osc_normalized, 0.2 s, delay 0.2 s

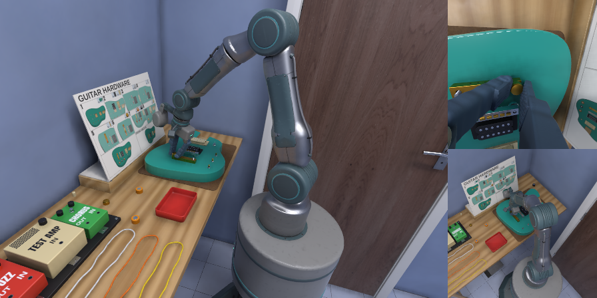R 510 -118 71, 25 -5 -97, 95 -19 25, 18. Base. Camera 58 655 575, 26 -84 -47, -94 -34 9

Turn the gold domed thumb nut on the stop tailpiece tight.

[-0.002, -0.005, 0.000, 0.000, -0.003, -0.078, 1.00, 0.000, 0.000, 0.000]
